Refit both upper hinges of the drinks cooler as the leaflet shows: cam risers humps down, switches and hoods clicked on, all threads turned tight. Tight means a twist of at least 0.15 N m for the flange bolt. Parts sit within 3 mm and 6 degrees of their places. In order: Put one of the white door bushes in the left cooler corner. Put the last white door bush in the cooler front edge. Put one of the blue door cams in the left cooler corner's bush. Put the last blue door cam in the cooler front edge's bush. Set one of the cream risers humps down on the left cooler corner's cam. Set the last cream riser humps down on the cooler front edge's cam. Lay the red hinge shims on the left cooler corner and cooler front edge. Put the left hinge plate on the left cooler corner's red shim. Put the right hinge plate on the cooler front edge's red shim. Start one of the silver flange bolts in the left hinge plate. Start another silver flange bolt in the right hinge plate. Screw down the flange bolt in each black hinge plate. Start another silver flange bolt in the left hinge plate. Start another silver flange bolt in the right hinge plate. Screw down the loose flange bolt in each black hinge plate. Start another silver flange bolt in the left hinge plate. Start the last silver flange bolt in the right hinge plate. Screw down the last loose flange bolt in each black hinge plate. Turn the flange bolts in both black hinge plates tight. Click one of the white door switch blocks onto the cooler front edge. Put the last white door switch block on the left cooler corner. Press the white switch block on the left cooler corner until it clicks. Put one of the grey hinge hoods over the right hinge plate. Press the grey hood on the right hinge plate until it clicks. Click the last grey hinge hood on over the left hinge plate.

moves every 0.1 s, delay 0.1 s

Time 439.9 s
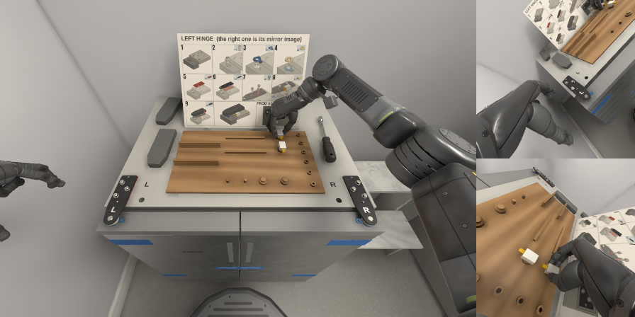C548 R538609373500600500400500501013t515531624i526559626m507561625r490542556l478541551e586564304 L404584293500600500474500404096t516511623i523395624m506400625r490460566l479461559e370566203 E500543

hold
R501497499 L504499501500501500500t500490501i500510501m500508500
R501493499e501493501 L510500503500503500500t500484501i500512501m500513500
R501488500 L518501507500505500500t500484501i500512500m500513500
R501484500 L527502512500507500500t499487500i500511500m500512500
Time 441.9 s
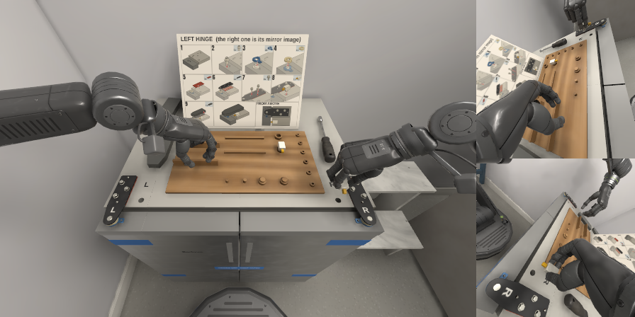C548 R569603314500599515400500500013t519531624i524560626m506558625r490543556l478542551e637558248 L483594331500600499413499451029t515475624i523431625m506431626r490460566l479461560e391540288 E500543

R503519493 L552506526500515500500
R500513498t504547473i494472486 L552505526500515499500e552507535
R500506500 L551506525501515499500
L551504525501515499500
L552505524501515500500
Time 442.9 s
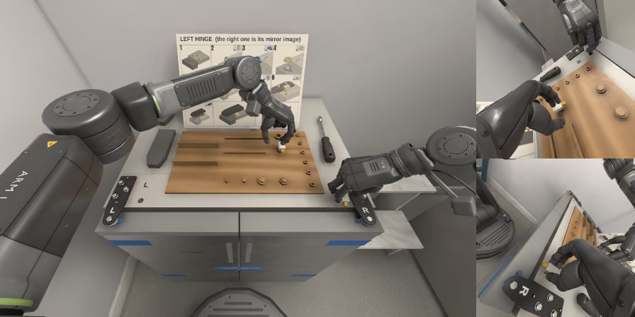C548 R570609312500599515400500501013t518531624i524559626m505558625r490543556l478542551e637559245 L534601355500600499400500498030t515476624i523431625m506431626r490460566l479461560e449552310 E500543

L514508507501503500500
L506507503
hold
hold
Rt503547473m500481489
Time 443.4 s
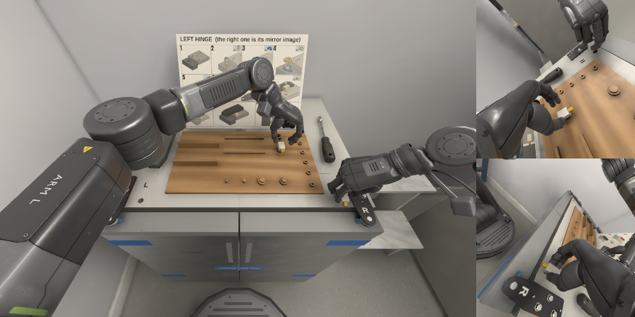C548 R570609312500599515400500501013t517531624i524559626m505558625r490543556l478542551e637559245 L538604358499600500400499501030t515476624i523431625m506431626r490460566l479461560e456554309 E500543

hold
hold
L499499499
R498499499m501479488
R497499499 L497499499
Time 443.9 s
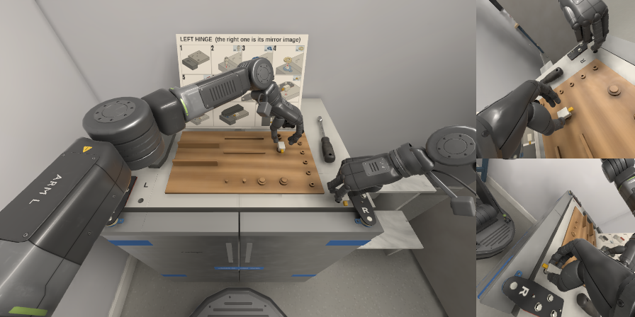C548 R570609312500599515400500501013t515531624i524559626m504560625r490543556l478542551e637559245 L538604358499600500400499501030t515476624i523431625m506431626r490460566l479461560e456554309 E500543

hold
hold
hold
hold
R499499499500502501500 L499500498500500499500
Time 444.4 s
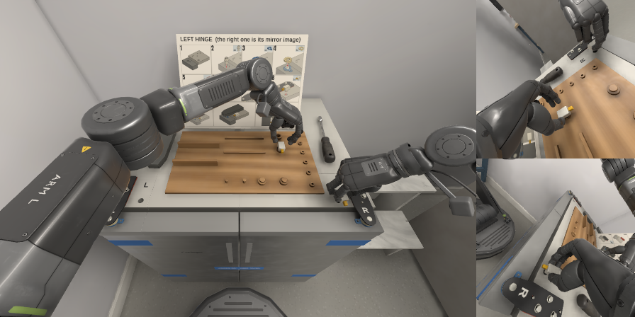C548 R569609312500599515400500501013t513531624i525558626m506561625r490543556l478542551e637559245 L537604358499600500400499501030t515476624i523431625m506431626r490460566l479461560e455554309 E500543

R499500499500505501500 L499503498
R499502499500506501500 L499504498
R499503499500504501500 L499504499
R499503499500502501500 L499504499
R499502499t509546474 L499504499
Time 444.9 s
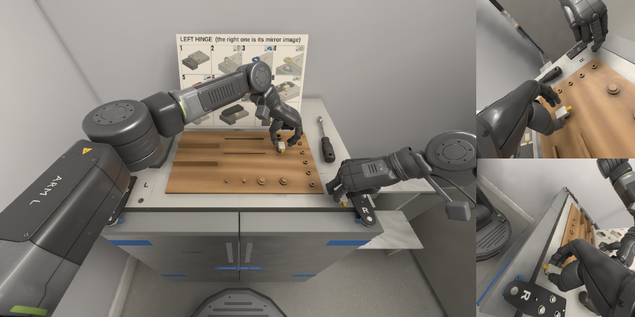C548 R569610312499599515400498507013t513531624i525558626m506561625r490543556l478542551e638558244 L537606357500600500400500501030t515476624i523431625m506431626r490460566l479461560e455556309 E500543

R499501498 L499504499
R499500497 L499504499
R499500498498500500500 L499504499
R499500500495500500500 L499503499
R499501503492500500500 L499502499
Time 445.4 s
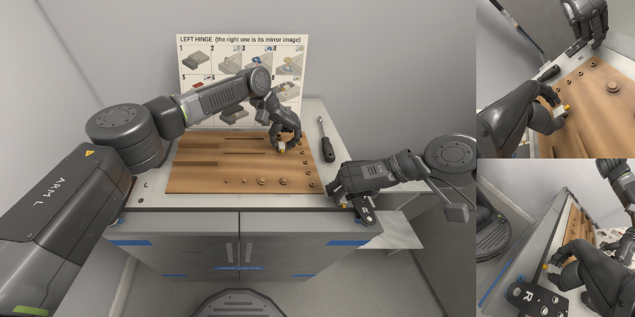C548 R569611312499599512400498508013t514531624i525558626m506561625r490543556l478542551e637559245 L537608358500600500400500501030t515476624i523431625m506431626r490460566l479461560e455557309 E500543

R499502503491500501500
R499503503491500501500
R499501502493500500500
hold
R499499499
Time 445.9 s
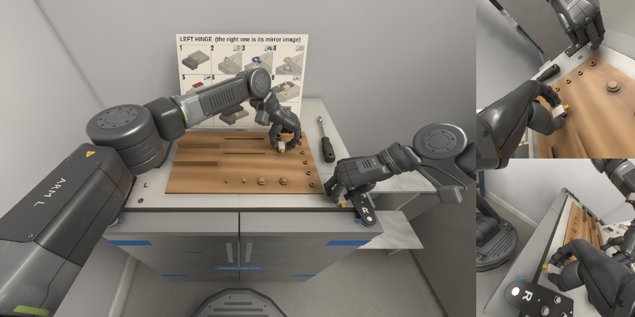C548 R569612313498600499400498508013t514531624i525558626m506560625r490543556l478542551e636561250 L537609357500600500400500501030t515476624i523431625m506431626r490460566l479461560e455558309 E500543

hold
Lt500494500i500505500m500505500
hold
Rt510546473m499477487 Lt500494500i500506500m500506500
Lt500495500i500506500m500506500
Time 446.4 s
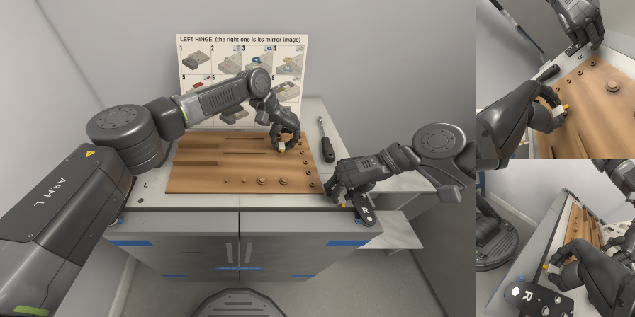C548 R569613313498600499400499508013t514531624i525558626m506560625r490543556l478542551e636561250 L537609357500600500400500501020t515470625i523436626m506436626r490460566l479461560e455558309 E500543

Lt500495500i500506500m500506500
Lt500496499i500503499m500503499
Lt502476491i498510496m499510495r500499498l500500498
Lt505460480i497518492m499518490r500500497
Lt507453472i496523489m499522487l501500497
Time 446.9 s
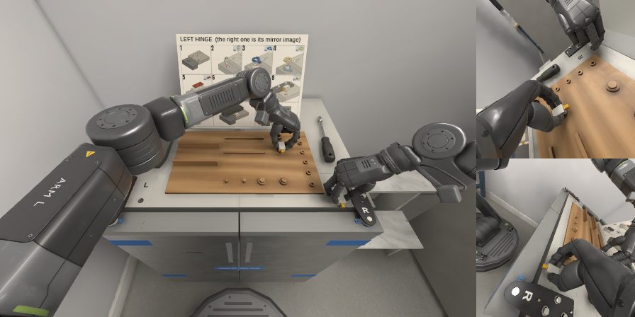C548 R569613313498600499400499508013t515531624i525559626m506560625r490543556l478542551e636561250 L537609357500600500400500501014t515468624i523438625m506439625r490460565l479461559e455558309 E500543

Lt507456474i497524489r500500497
Lt506455474i498526489m499523487r500500497l501499497
Lt503457475i504529488m502521489r500500497
Lt499458475i503530486m502518490r500500497l500500498
Rt509547472i494472485 Lt498457475i499530487r500500497l500500498
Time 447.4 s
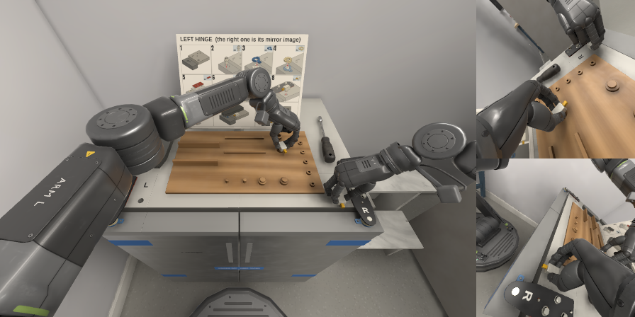C548 R569613313498600499400499508013t515531624i525559626m506560625r490543556l478542551e636561250 L537609357500600500400500501012t521466624i521436626m504442624r490460561l479460555e455558309 E500543

R499500499
R499502500499500499500 Lt500456474i495526488m498522488r500499497l500499498
R499504500
R499504500500500499500 Lt506456474i495523489m497525486l500499498
R499504499 Lt509456474i493520491r499499499
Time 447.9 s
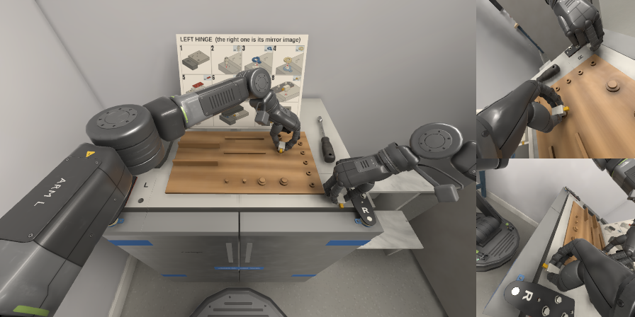C548 R569613313499600498400499508013t516531624i523559626m505559625r490543556l478542551e635562251 L537609357500600500400500501012t510467623i527442625m508437626r490459557l479459552e455558309 E500543

hold
Rt508548471i495471485 Lt512456475i497522490m497527485r500498499l500499499
hold
hold
Lt510455474i502525488m498524486
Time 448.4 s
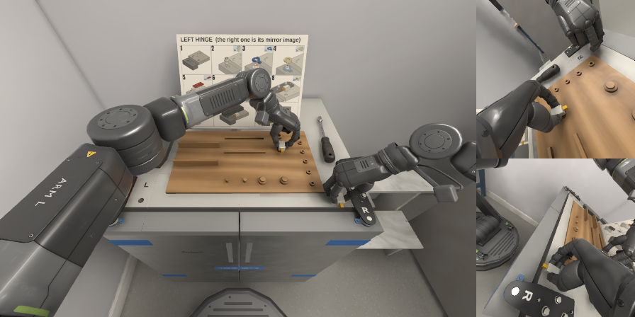C548 R569613313500600499400500508013t516531624i524559626m505559625r490543556l478542551e636562251 L538609358500600500400500501013t512467624i517439625m507439625r490457556l478458551e456558310 E500543

R500504499500499500500
R500504499500496500500
R499503499499494500500
R499503499499495500500 Li498524489
hold
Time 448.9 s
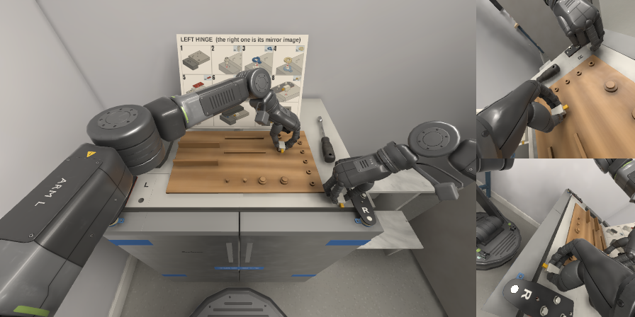C548 R569613313499600498400499503013t516531624i524559626m505559625r490543556l478542551e635562252 L538609358500600500400500501013t513467624i522439625m506439625r490457556l478458551e456558310 E500543

hold
R499505498
R499507498t506548471i494471484
R500508499
R500509499
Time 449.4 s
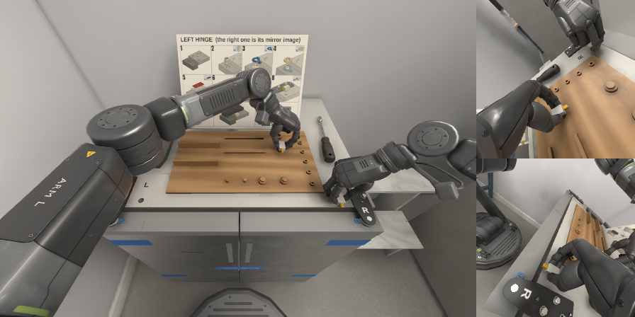C548 R569614313499600499400499502013t515531624i524559626m505559624r490543556l478542551e635563253 L538609358500600500400500501013t513467624i521439625m506439625r490457556l478458551e456558310 E500543

Ri495474487m499477487
R500509499
hold
hold
R500511499
R500513499
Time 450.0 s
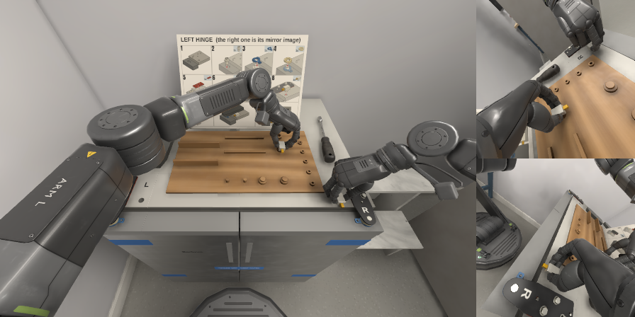C548 R569614314499600499400499502013t515531624i523559626m507559624r490543556l478542551e635563253 L538609358500600500400500501013t513467624i521439625m506439625r490457556l478458551e456558310 E500543

hold
hold
R499514499 L499500500499500500500
R499515499
hold
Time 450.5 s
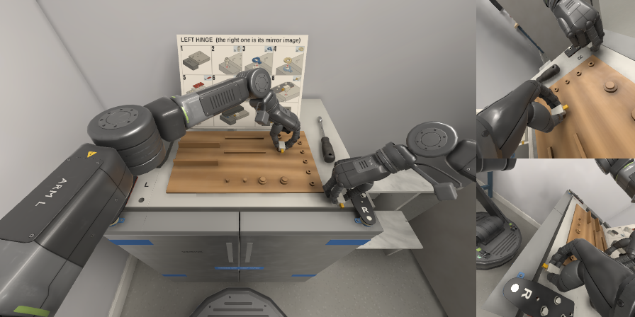C548 R569614314499600499400499502013t515531624i523558625m507559624r490543556l478542551e635563253 L538609358500600500400500501013t513467624i521439625m506439625r490457556l478458551e456558310 E500543

R500515499
hold
hold
R500512499 L500495502
R500509499 L500490502
R499506499 L500486501
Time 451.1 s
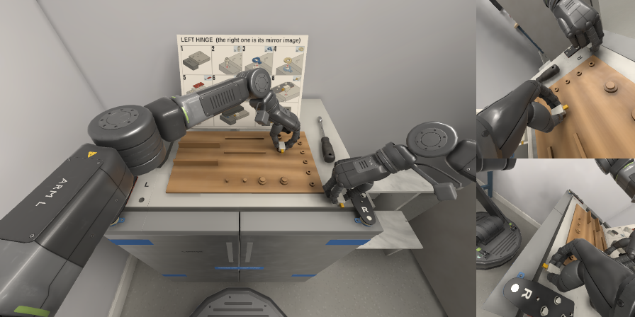C548 R570614314499600499400499502013t515531624i523558625m507559624r490543556l478542551e635563253 L538608358500600499400500501013t513467624i521439625m506439625r490457556l478458551e456558310 E500543

R499504499 L498483499
R499501499 L490480496501500500500
R499498499t505539482i497479491m498483491 L480480492e470486502
R499498499t501514496i499493498m499494498e501496500 L465485485502500499500e451487501
Rt500499500i499500500m501500500 L454491478502500500500
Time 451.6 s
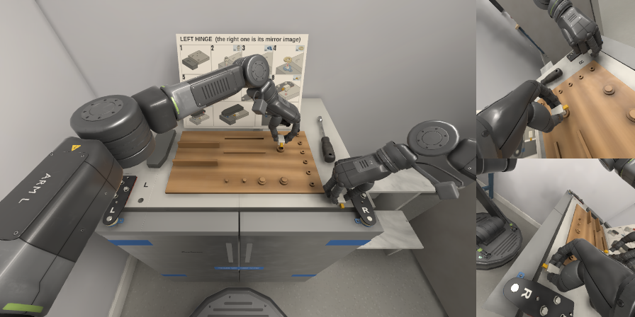C548 R569613313499600498400499502013t516530624i529558626m505559625r490543556l478542551e635562252 L533599355500600501400500501013t513467624i521439625m506439625r490457556l478458551e444551310 E500543

Ri495502500m502501500 L447495474502500500500
R500498498t499499499i499502499m501502499 L446499473502500500500
R500494499t500499499i498502499m500502499 L446500474e441498483
R499489499t500496500i499506500m500505500r500499501l500499501 L447500475501500500500e444497479
R499482499t500498500i498506500m499506500r500499502l500500503 L447500475502500500500t509455474e448498476
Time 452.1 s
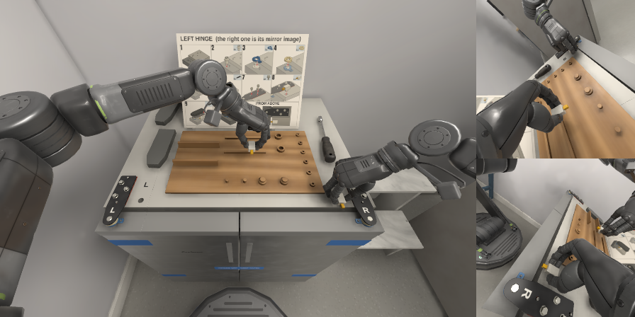C548 R570612313499600498400499502020t515527624i524562625m507562624r490543556l478542551e635561252 L507598344501600505400501501013t513467624i521439625m506439625r490457556l478458551e413549303 E500543

R499478499i500504500m499504501r500498506l500499504 L446500475e449501472
R499477499t500501500m499501500r500499504l501497504 L447500475502500500500e452501469
R499480499r500497504l501498505 L447500476
Rt500501500m500499500r500498503l501500503 L447499476502500501500
R500497500r500499503l500501503 L447499476502500501500
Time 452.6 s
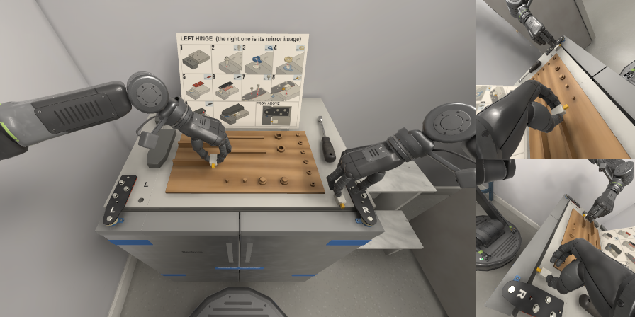C548 R570602313499600498400499502025t515526624i524567625m506567625r490540562l478539557e636559252 L481598332501600509400501500013t515467624i521439625m506439625r490457556l478458551e389550286 E500543

Rr500500502l500500502 L447500475
R499501499r500500502 L447500475501501500500e466500453
R499500499r500501502 L447500476502501500500
L448501476502500500500
Rl501500500 L450506477502500501500
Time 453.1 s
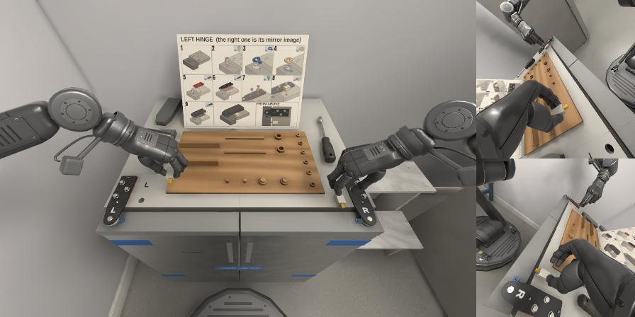C548 R570603313499600498400499502025t515526624i524567625m506566625r490539565l478539559e636559253 L457598322501599513400501501013t515467624i521439625m506439625r490457556l478458551e374551268 E500543

L455510479
L468516485501500501500
L481520491
L492519496
L498515499500500500500
